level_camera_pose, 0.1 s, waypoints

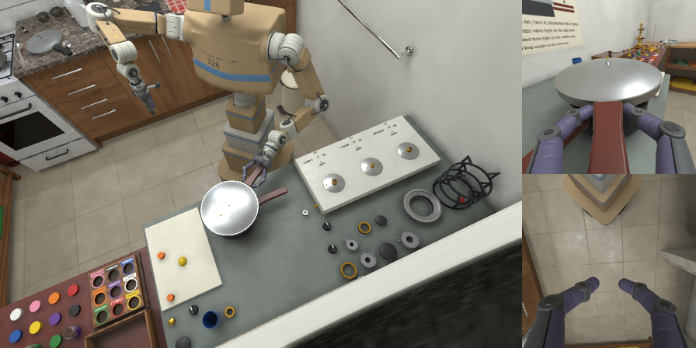R -606 955 884, 0 100 0, 28 0 -96, 25, tips 0 -21 146, 0 20 147. L -140 1040 508, -56 23 -79, -82 0 58, 34, tips 0 25 145, 0 -26 146. Base. Camera 1970, -7 88 46, 100 8 0
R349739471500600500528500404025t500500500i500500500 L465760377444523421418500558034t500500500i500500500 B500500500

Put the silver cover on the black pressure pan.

R349739471500600500528500404024i500499499 L464765377443522420418500558020t500468484i500546474 B499499500
